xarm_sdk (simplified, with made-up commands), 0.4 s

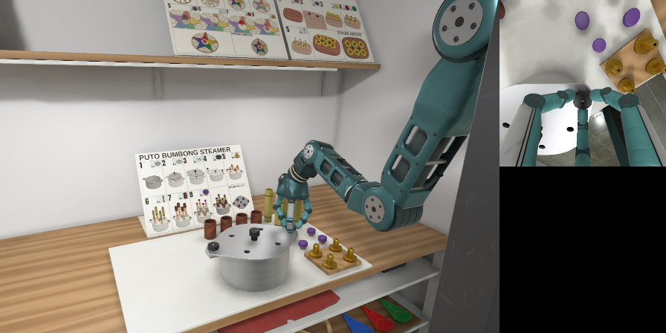R 478 184 128, 0 0 -100, -70 -71 0, 28, tips 0 -22 152, 19 11 151, -19 11 152. Base. Camera -419 351 573, 96 -4 -28, -4 -100 2
arm.set_servo_cartesian([478.4, 184.4, 128.1, -180.0, 0.2, -44.4])
arm.set_gripper_position(158)
arm.move_thumb(0.0, -22.4, 151.6)
arm.move_index(18.7, 10.8, 151.0)
arm.move_middle(-19.2, 11.1, 151.9)
base.move(0.0, 0.0, 0.0)

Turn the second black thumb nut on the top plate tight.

arm.set_servo_cartesian([479.7, 184.6, 127.9, -180.3, 0.4, 8.4])
arm.set_gripper_position(170)
arm.move_thumb(0.0, -23.8, 151.4)
arm.move_index(19.0, 11.4, 151.1)
arm.move_middle(-20.1, 12.0, 151.9)
